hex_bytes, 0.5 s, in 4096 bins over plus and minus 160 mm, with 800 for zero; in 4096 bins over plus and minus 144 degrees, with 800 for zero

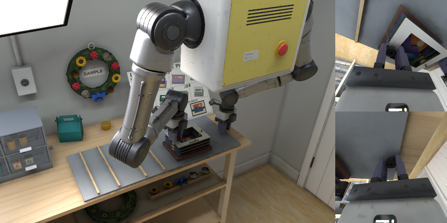R 277 778 1164, 0 100 0, 71 0 70, 24. L 39 718 1008, 0 100 0, 66 0 75, 24. Base. Camera 814, 1 51 86, 100 -1 0

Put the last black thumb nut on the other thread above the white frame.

837694476800803609FFF800800800800800800FFF800800800
